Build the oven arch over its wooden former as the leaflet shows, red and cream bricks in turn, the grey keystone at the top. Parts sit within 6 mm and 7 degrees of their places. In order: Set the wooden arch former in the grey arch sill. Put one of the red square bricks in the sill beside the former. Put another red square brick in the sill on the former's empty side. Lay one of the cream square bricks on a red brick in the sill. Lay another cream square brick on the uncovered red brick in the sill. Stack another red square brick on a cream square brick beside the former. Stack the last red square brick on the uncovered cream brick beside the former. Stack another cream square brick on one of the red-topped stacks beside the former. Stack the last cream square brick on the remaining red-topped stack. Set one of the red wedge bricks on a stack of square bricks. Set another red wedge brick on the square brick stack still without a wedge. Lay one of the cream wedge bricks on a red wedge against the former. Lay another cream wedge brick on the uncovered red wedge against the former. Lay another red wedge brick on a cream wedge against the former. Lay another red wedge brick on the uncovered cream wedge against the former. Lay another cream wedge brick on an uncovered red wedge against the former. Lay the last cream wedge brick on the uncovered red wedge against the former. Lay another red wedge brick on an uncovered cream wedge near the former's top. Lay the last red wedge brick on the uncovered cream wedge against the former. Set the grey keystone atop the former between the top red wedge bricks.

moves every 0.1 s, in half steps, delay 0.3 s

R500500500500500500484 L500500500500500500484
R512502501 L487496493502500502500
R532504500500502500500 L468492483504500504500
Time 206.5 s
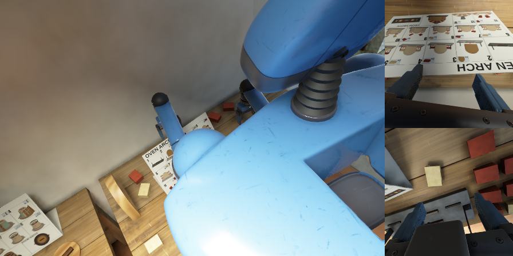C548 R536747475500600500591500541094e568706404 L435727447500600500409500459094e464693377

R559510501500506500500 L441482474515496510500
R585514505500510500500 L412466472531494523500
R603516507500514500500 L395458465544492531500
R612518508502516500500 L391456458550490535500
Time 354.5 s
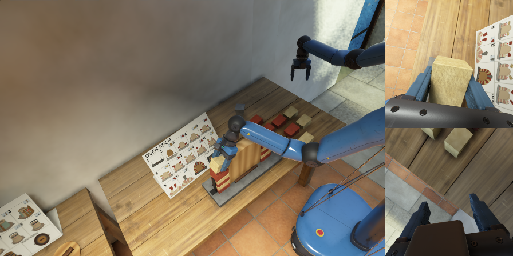C548 R630755554497597475401501514078e669687499 L490737399457585470443500582059e585705382

L507518505
L506520503
L504516502
L502512500
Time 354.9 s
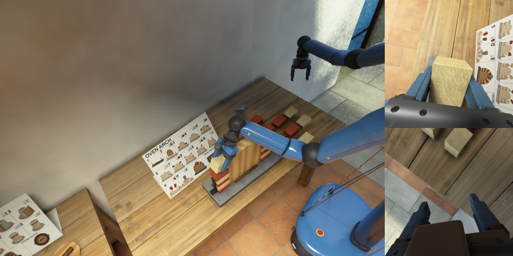C548 R630755554497597475401501514078e669687499 L491740400457585470443500582059e586706381

L500510500
L500506500
L500504498500502500519
hold
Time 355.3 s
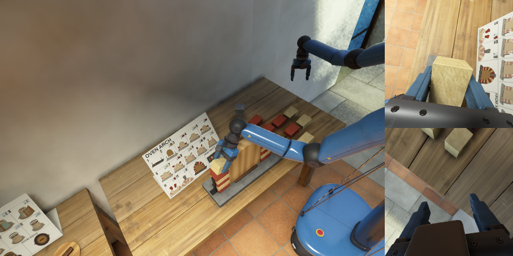C548 R630755554497597475401501514078e669687499 L491743400457585470443500582059e586706381

hold
hold
hold
hold
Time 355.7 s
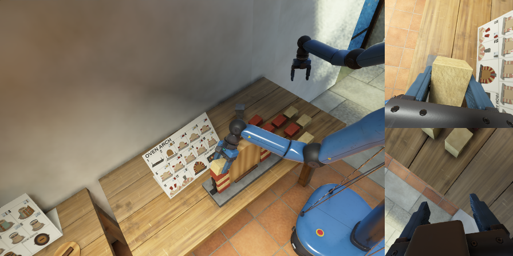C548 R630755554497597475401500514078e669687499 L491744400457585471444500583059e587706381

hold
hold
R492510479500504500500 L509484505
R481522454498512500500 L515468510
R468530427496534498500 L519458512
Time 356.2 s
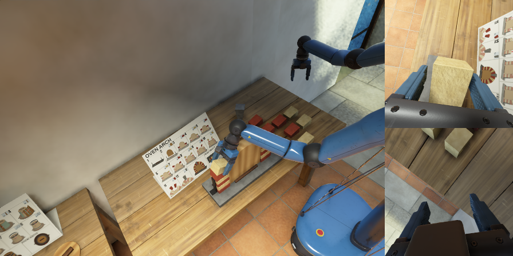C548 R630755554497597475401500514078e669687499 L491744400457585471444500583078e587706381

R459534408496554498500 L525456509502500502500
R457540404498568498500 L531458492510502503500
R458544412500572500500 L537462474521506506500
R461554422502568502500 L539470455531508509500
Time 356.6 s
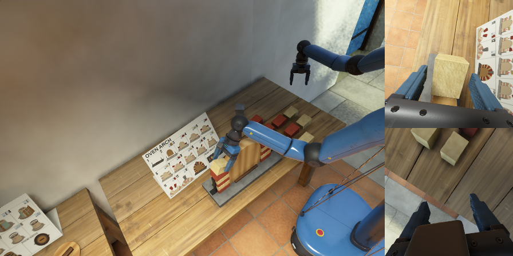C548 R625760542493596475405502532078e671698487 L494737402456585471444500583078e588707382

R466560431502556502500 L537482439537510508500
R476550450502538502500 L530508422534508500500
R485534472502520502500 L520534409525506493500
R493520489500508502500 L514542408511504491500
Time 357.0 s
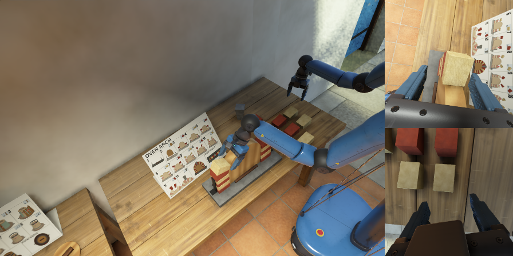C548 R616771523482597482433501574078e676709470 L502730395451586489449482584078e600713371

L513538416501500490500
L511526436497498490500
L511514458
L506504479498500498500
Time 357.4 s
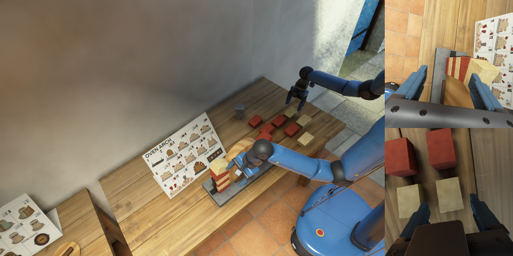C548 R613778518479597486444500583078e677710466 L507736376454589505451471582078e607716363

hold
L500498500
hold
hold
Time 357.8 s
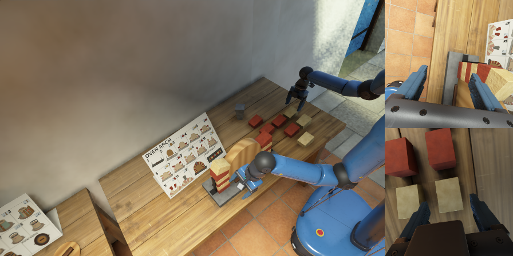C548 R613778518478597485444500583078e677710466 L509739368458591503450474582078e608716362

hold
R498518498
R496540496
R496552496500502500500
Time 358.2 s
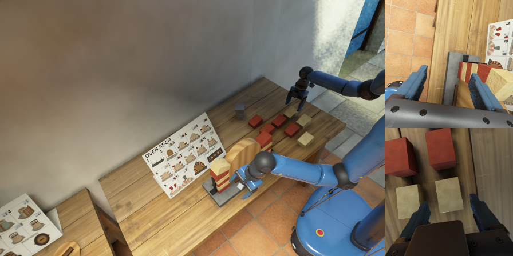C548 R613778518478597485444500583078e677710466 L509739368458591503450474582078e608716362

R494554499
R496548498
R498538498502500500465
R498522498
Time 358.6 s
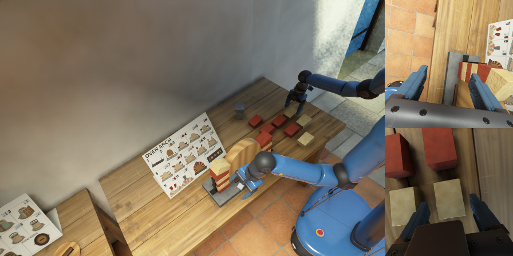C548 R612787517478597485444500583078e675709468 L509739368458591503450474582078e608716362

R500508498500500500500
hold
hold
hold
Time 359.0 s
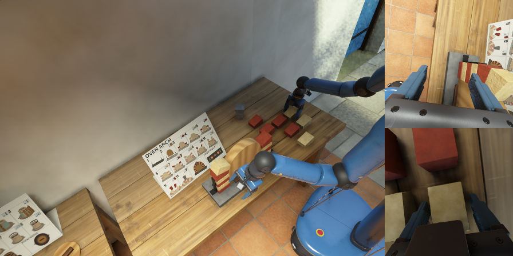C548 R611794517479597486444500583076e673708470 L509739368458591503450474582078e608716362

hold
hold
R500474500
R500448500
R496432496
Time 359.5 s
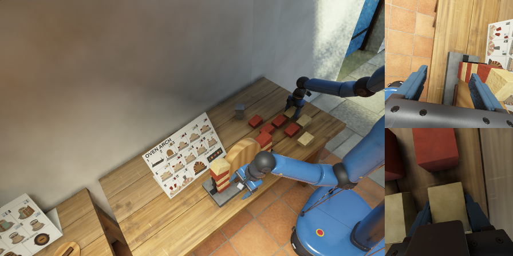C548 R612794517479597486444500583059e673708470 L509739368458591503450474582078e608716362

R491426489
R475418471
R456410453502500498500
R445406440502500496500
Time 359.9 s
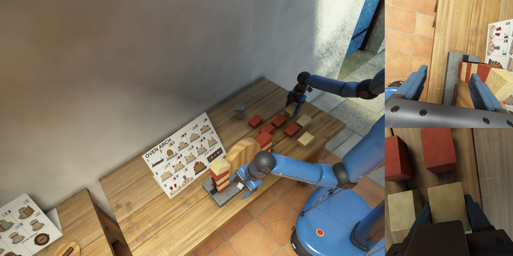C548 R611781516479597486444500583059e676710466 L509739368458591503450474582078e608716362

R438402434502500496500
R436400433504498496500
R436404431503498494500
R433412425503500494500
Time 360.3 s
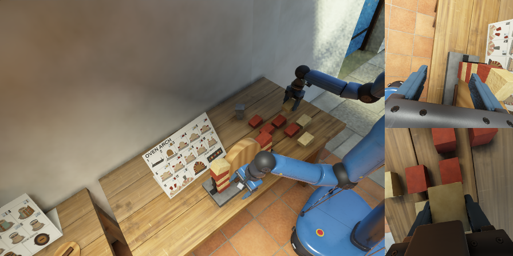C548 R600761504481597488445500583059e673711461 L509739368458591503450474582078e608716362

R429418419505500493500
R426430414505500491500
R423442408505500489500
R423458404507498489500
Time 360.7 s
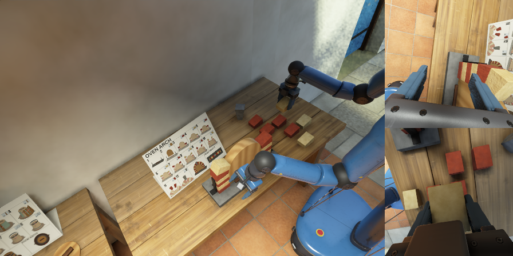C548 R586742488486599492444499583059e662707458 L509739368458591503450474582078e608716362

R422474400507498489500
R422490396505500491500
R424502398505500493500
R431512403505500493500
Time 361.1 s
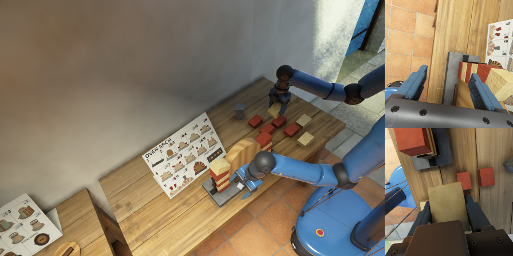C548 R569733466495600497444500583059e646698451 L509739368458591503450474582078e608716362

R438518414505500493500
R455516439
R474512463502500500500
R488506485500500500500
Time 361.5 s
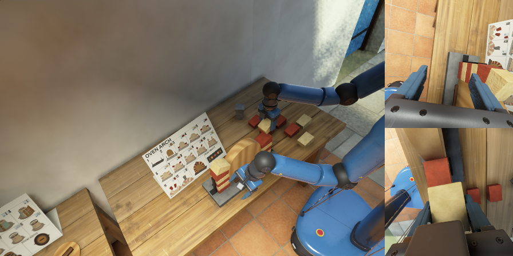C548 R554736445502600501444500583059e632686441 L509739368458591503450474582078e608716362

R498500496
R502498502
hold
R500500500
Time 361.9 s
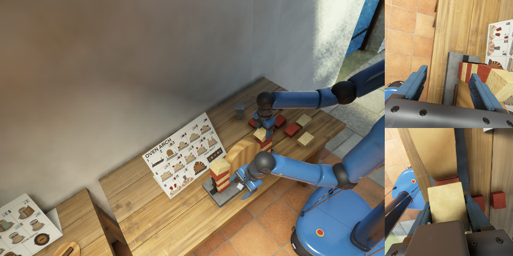C548 R550738440502600502444500583059e629682439 L509739368458591503450474582078e608716362

R496508498
R494516497
R496518498502500498500
R498516500
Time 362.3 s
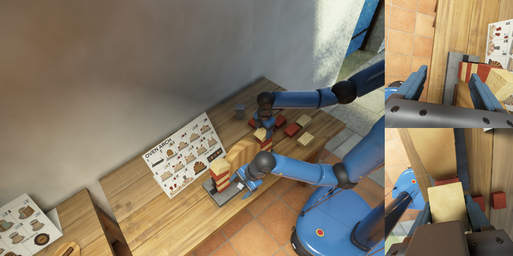C548 R550739440502600501444500583059e629682439 L509739368458591503450474582078e608716362

R500512500
R502510500
R502506500
R502504500500500500519
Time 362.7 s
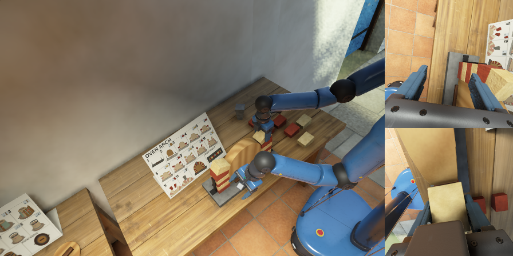C548 R549743440503600502444500583059e627679438 L509739368458591503450474582078e608716362

hold
R502502500
hold
hold
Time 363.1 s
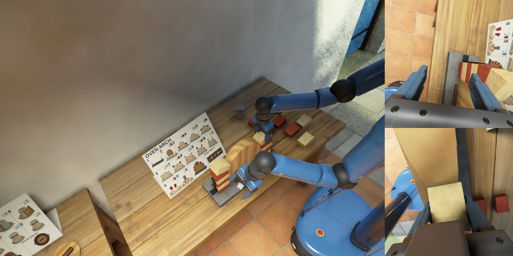C548 R549745440503600502444500583065e627680438 L509739368458591503450474582078e608716362

R500500500
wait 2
R500476500
R500454500
R500440500
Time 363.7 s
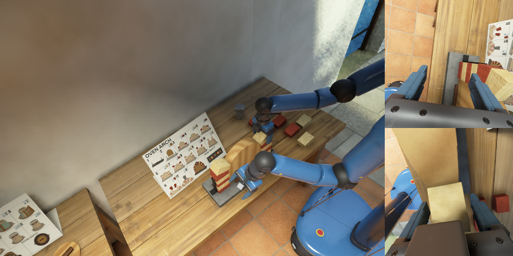C548 R549745440503600502444500583078e627679438 L509739368458591503450474582078e608716362

R502436502
R518440518494500505500
R536452538491500509500
R553468558486500516500
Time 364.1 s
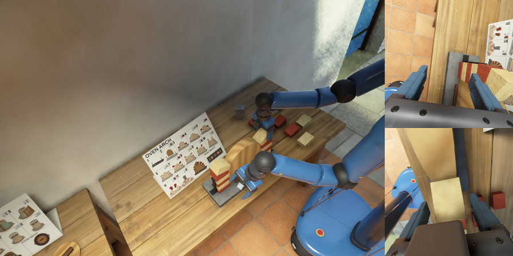C548 R549735440503600502444500583078e627680438 L509739368458591503450474582078e608716362

R561480574480500522500
R558506584479500525500
R552532587481500524500
R546556585484500522500
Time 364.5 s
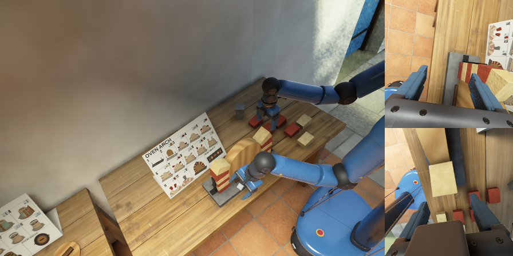C548 R557725449493600494444501583078e639693447 L509739368458591503450474582078e607716362

R541572582486500520500
R541582578488500517500
R542586574492500515500
R544588572494500515500
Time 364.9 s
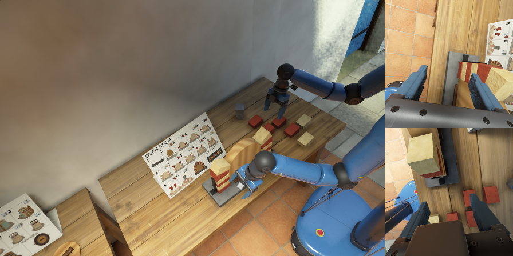C548 R568733468476595480443503582078e656704456 L509739368458591503450474582078e608716362

R546588571495502513500
R550588571497502508500
R552586569497500508500
R549578561499500506500
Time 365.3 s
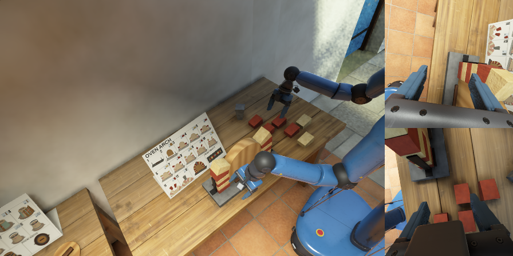C548 R577753485465590473443502582078e667708460 L509739368458591503450474582078e608716362

R546568553500502504500
R535550538500502504500
R523532524
R511514511
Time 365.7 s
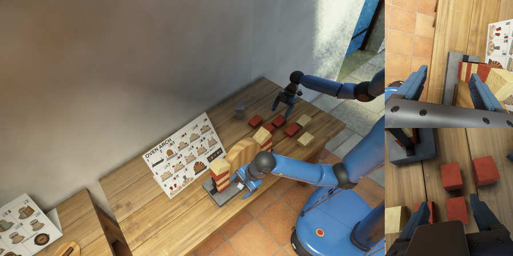C548 R588771499460587471443501582078e672709465 L509739368458591503450474582078e608716362

hold
hold
hold
hold
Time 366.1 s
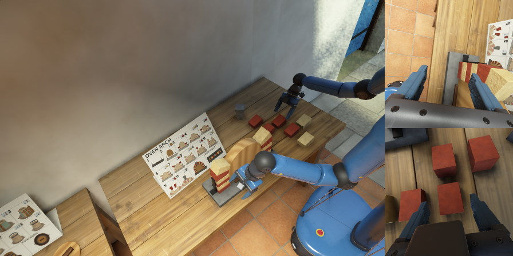C548 R592777504459586471444500583078e672709466 L509739368458591503450474582078e608716362

R500500500
hold
R498500498
hold
R500500500
hold
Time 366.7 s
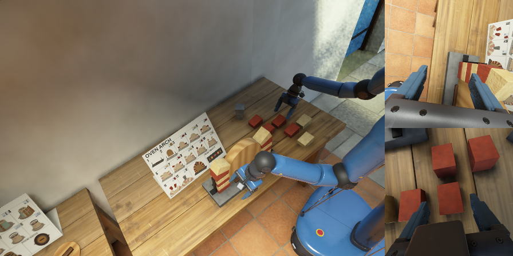C548 R592777504459587472444500583078e672709466 L509739368458591503450474582078e608716362

R500510500
R496528496
R493544495
R491554493
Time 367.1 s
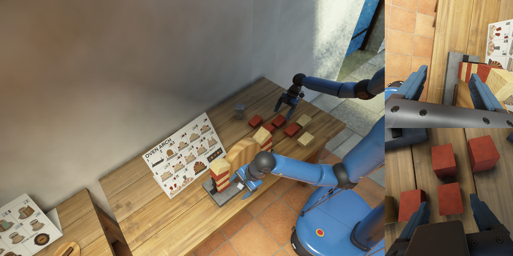C548 R592777504459587472444500583078e672708466 L509739368458591503450474582078e608716362

R493552493
R494542497
R496530498500500500464
R498514498
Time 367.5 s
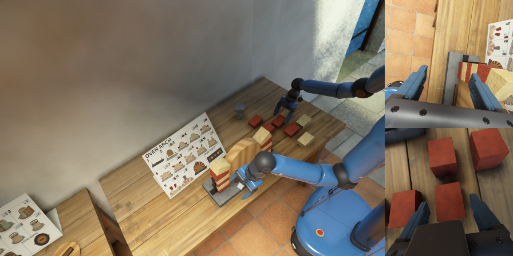C548 R590788502459587471443500582078e668706469 L509739368458591503450474582078e608716362

R500504498
hold
hold
hold
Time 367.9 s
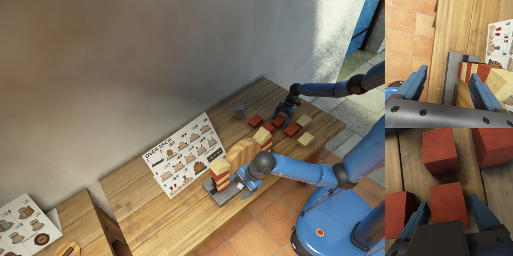C548 R589793502459586471443500582075e665704471 L509739368458591503450474582078e608716362

hold
hold
R500476500
R500450500
R498432498
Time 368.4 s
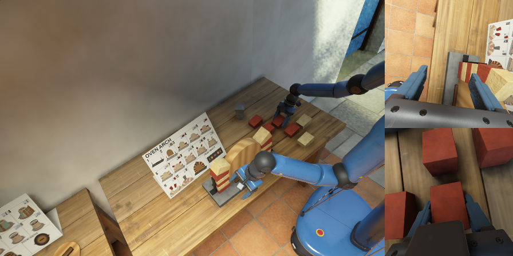C548 R589793502459587471444500583059e665704471 L509739368458591503450474582078e608716362

R493428491
R477422474500500500500
R463418456
R452410445502500498500
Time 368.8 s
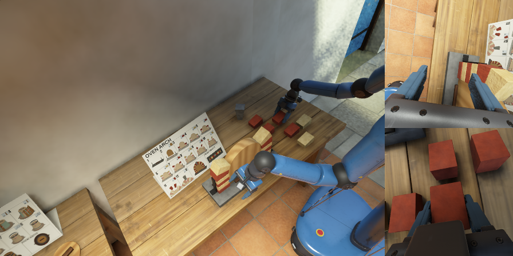C548 R589781501459587472444500583059e670708466 L509739368458591503450474582078e608716362

R447402440504500496500
R449398437503500494500
R450398435503498494500
R450396435505498493500
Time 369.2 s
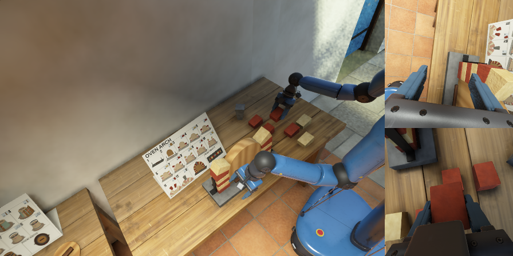C548 R579761490461588474444500583059e669709460 L509739368458591503450474582078e608716362

R448398435507500491500
R450402433509500487500
R450406429510500483500
R449418423512500481500
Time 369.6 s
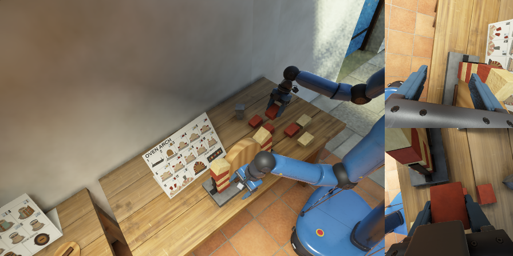C548 R569739475466592478444499583059e659705457 L509739368458591503450474582078e608716362

R448436417515500476500
R448464413517500474500
R448490411517500474500
R453514419515500476500
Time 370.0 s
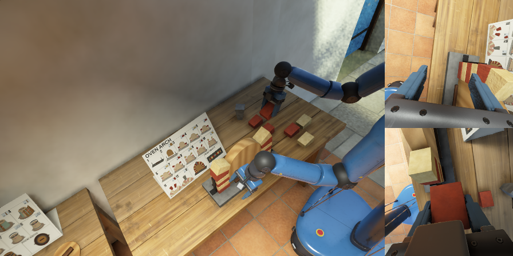C548 R558722459481597487444500583059e641694451 L509739368458591503450474582078e608716362

R458528430514500480500
R468532449511500487500
R478526468507500493500
R490514487502500498500
